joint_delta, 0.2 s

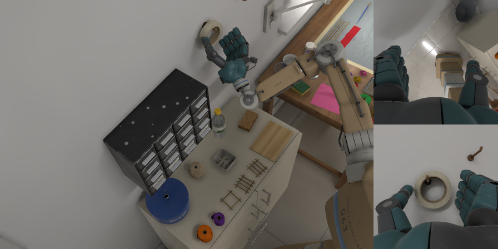R joints -22 92 111 -30 -95 -125, 397 -774 607, 31 -85 43, -70 -51 -51, 116, tips 0 -73 180, 43 69 184, 14 69 184, -14 69 184, -43 69 184. L joints 54 16 63 18 -115 99, 653 241 276, 0 0 -100, 0 -100 0, 156, tips 0 97 180, 43 -93 183, 14 -93 183, -14 -93 183, -43 -93 183. Torso joints 663. Camera 487 267 1653, 6 -54 -84, -99 9 -12

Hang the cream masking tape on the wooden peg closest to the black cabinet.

R467492547480447502501t500499500i500500500m500500500r500502500l500500500
